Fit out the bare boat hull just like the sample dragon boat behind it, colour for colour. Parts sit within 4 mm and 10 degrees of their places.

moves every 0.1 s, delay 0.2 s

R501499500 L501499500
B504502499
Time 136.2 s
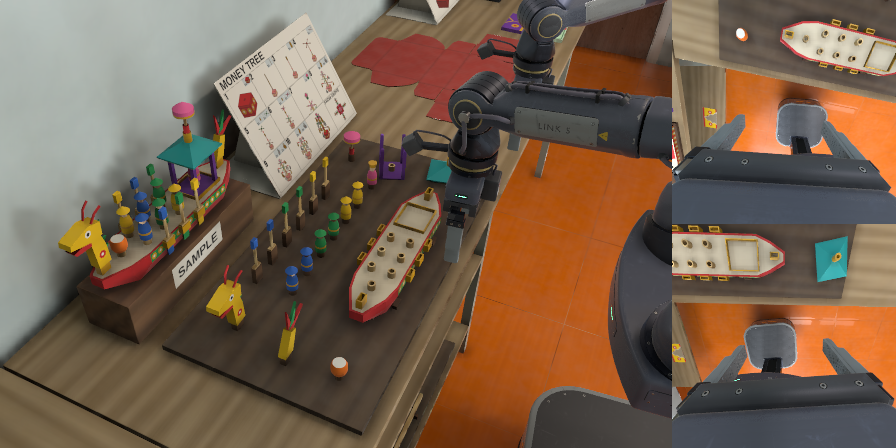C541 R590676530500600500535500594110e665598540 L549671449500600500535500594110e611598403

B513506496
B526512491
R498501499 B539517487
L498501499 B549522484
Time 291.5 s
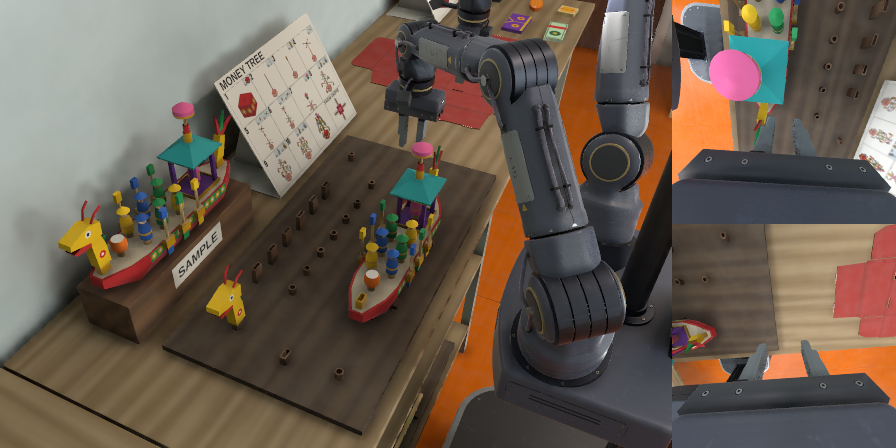C541 R575682599499600501545500589048e628600545 L537693542500600498411500545024e567614472

L455499462
L457499461
L459499459500500500504
L458499457
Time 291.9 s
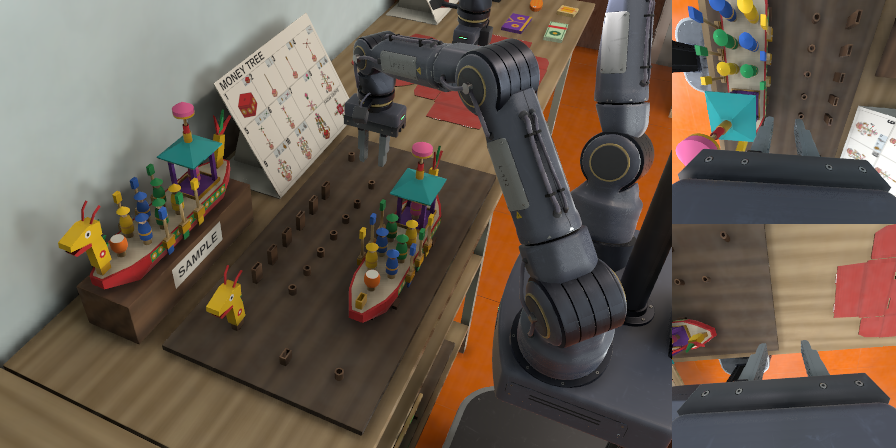C541 R575682599499600501545500589048e628600545 L517693528500600499411500545029e557612465

L459499457
L460499456
L461500456
L462501456
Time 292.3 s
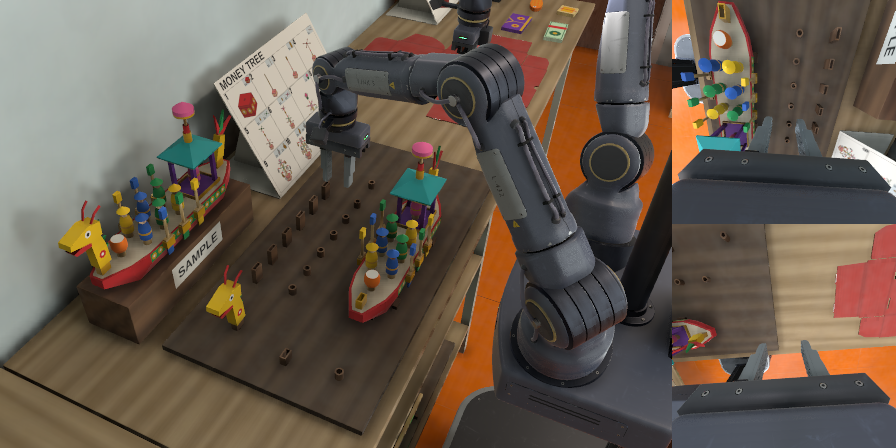C541 R575682599499600501545500589048e628600545 L500692511500600499411500545033e550609455

L462502455
L462504455
L463506455
L464508454
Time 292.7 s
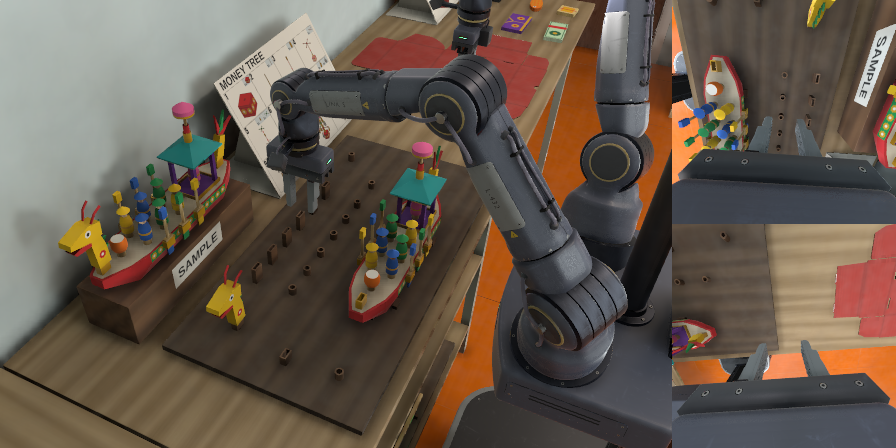C541 R575682599499600501545500589048e628600545 L483693492500600499411500545033e542610447

L463508453
L463508454501500500500
L466508456
L468508457
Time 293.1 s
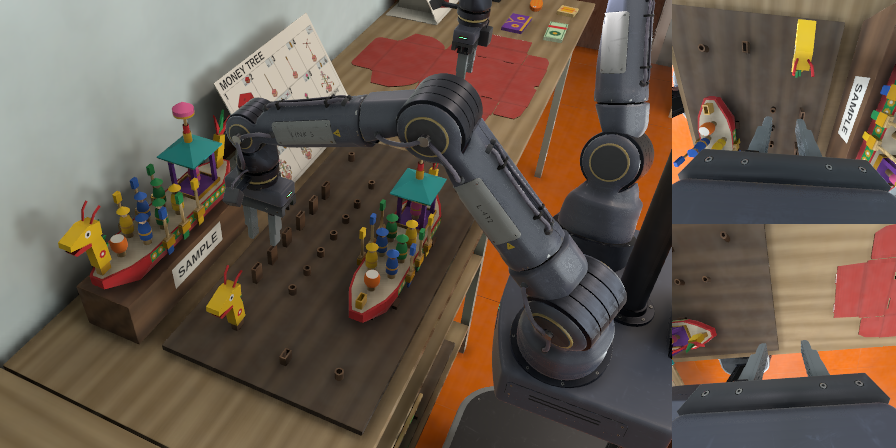C541 R575682599499600501545500589048e628600545 L467697474500600499411500545033e534613440

L475506467
L483505477
L492502488
hold
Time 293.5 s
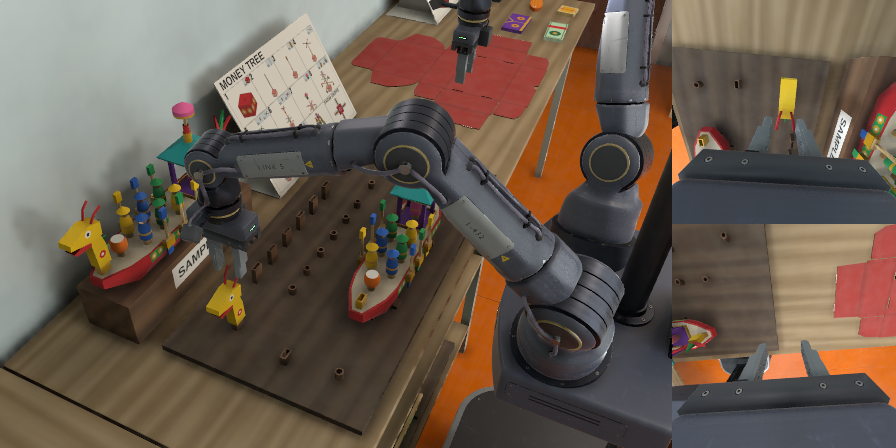C541 R575682599499600501545500589048e628600545 L454700458501600500411500545033e526619434

hold
hold
hold
hold
hold
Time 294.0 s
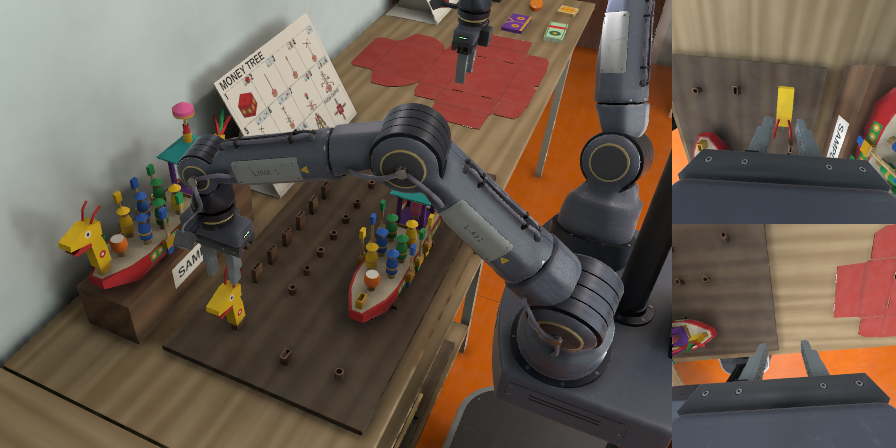C541 R575682599499600501545500589048e628600545 L453700456500600500411500545033e525620433

hold
L501500500
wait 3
L501509500
L502520500500499500500
L502528500
L501528499
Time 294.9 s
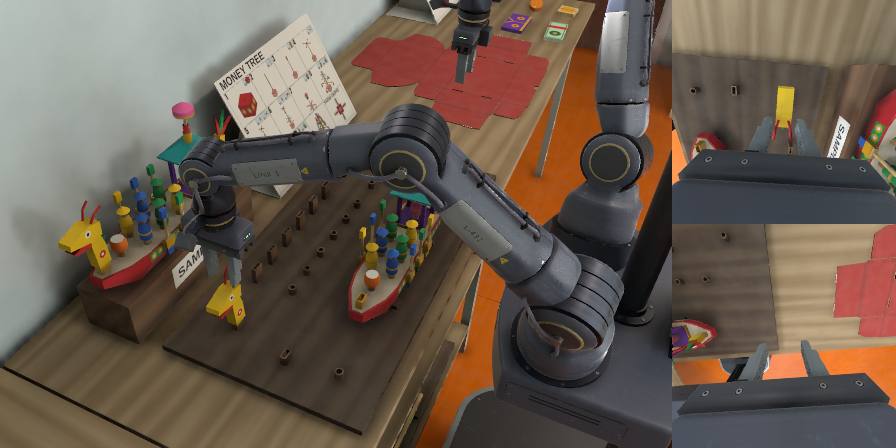C541 R575682599499600501545500589048e628600545 L453703457500600500411500545033e525620434

L500522499
L501514499
L501506500
hold
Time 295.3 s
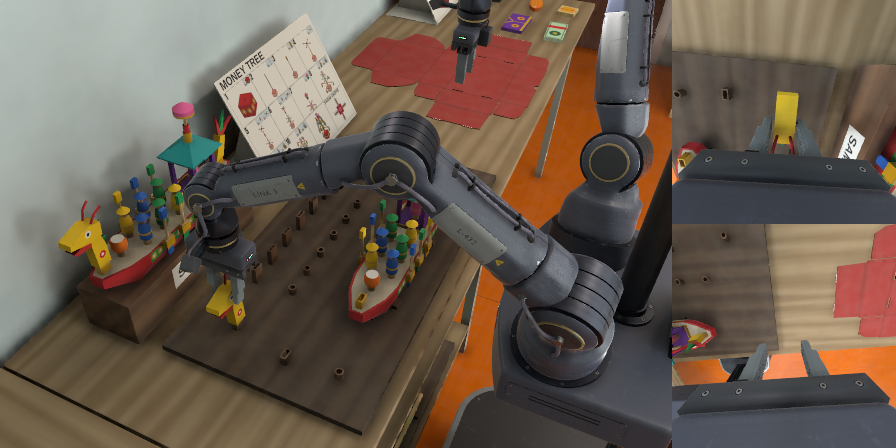C541 R575682599499600501545500589048e628600545 L453714457500600500411500545033e522624435

hold
L500499499500500501490
hold
L501499499
hold
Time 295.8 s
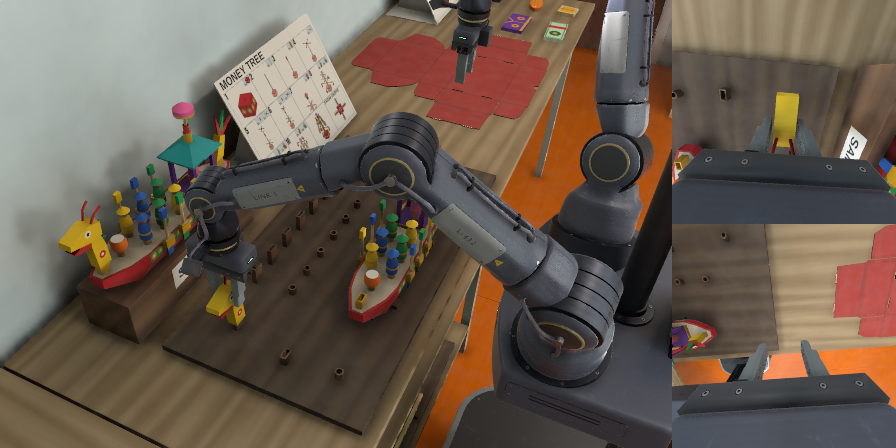C541 R575682599499600501545500589048e628600545 L453715457500600500411500545033e522624435

L501497499
L501490499
L501480500e502496495
L502468500
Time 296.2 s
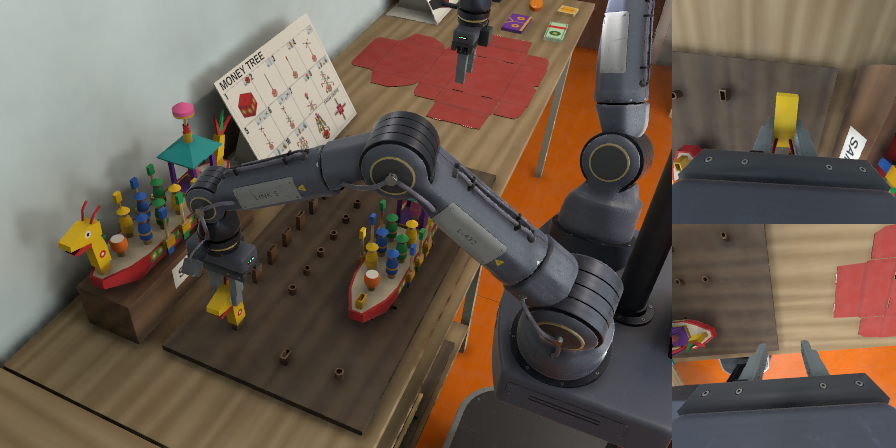C541 R575682599499600501545500589048e628600545 L453715457500600500411500545025e522624435

L505460499
L517460500
L531467501
L545479502
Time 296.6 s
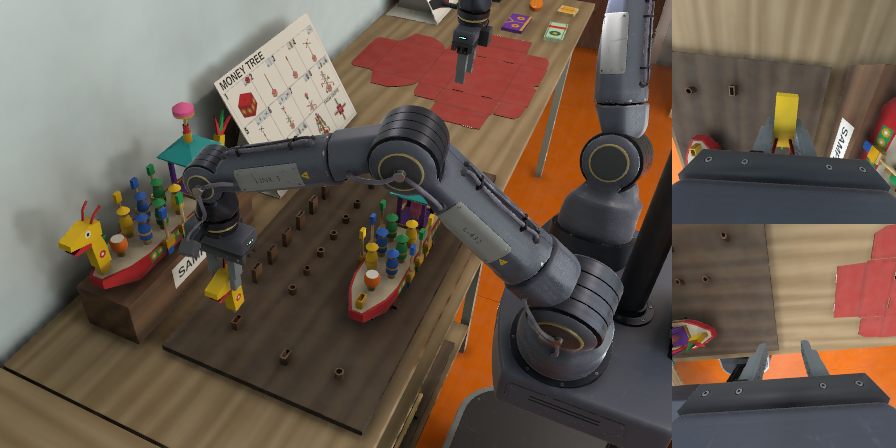C541 R575682599499600501545500589048e628600545 L454703457499600500411499545025e525619433

L555491502
L558499502
L558503502
L558505503
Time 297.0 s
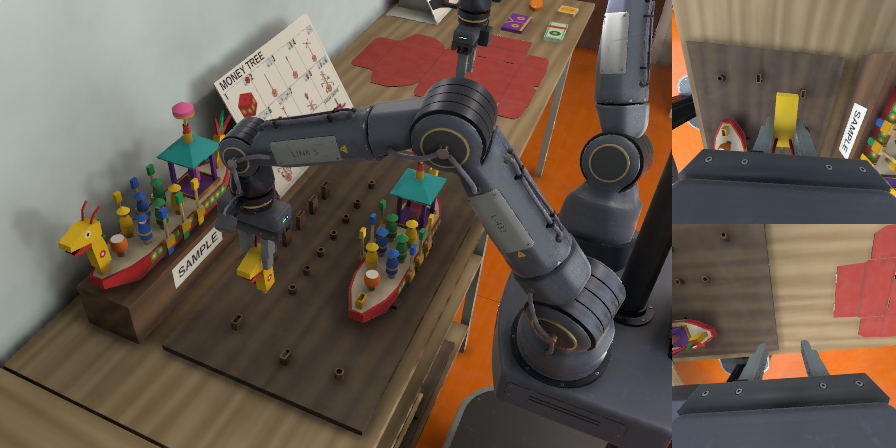C541 R575682599499600501545500589048e628600545 L471694457499600500411499545025e539606427

L558506503
L554506502
L548506501
L534504501
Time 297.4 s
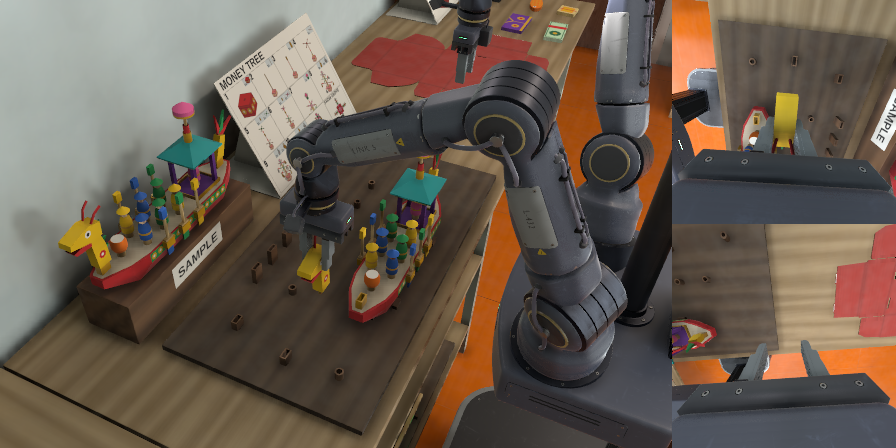C541 R575682599499600501545500589048e628600545 L495696459499600500411499545025e553598420

L519502500
L507501500
L502500499
hold
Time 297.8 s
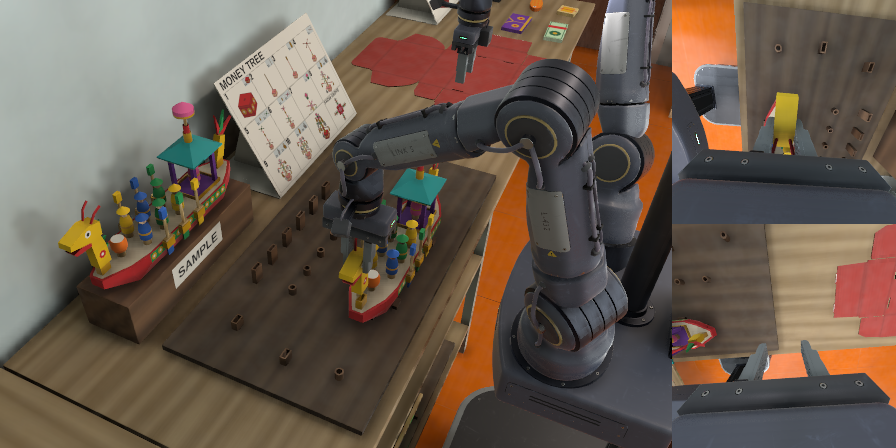C541 R575682599499600501545500589048e628600545 L510698459499600500411499545025e559596415

L501500499499500500500
hold
hold
L500499499
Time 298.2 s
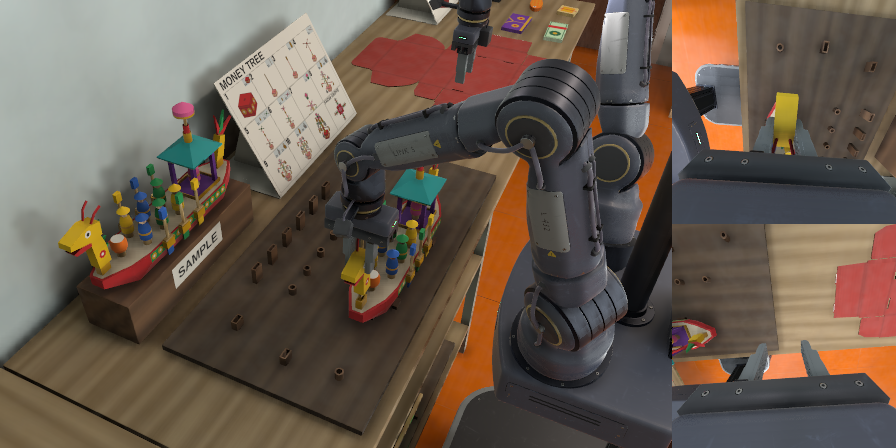C541 R575682599499600501545500589048e628600545 L511698459499600499411500545025e559596415

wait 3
L501500499
L501502500
L500503500
L500504500
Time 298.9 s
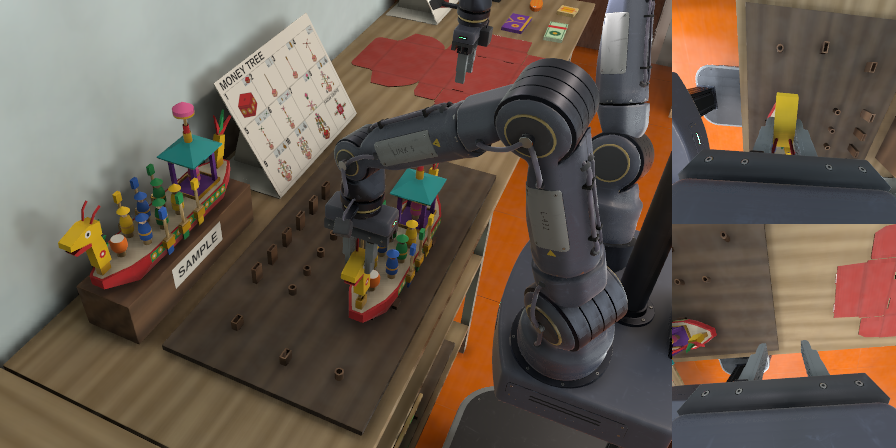C541 R575682599499600501545500589048e628600545 L511698459499600499411500545025e559596416

L501504499
L501504499
L501503499501500500500
L501504500
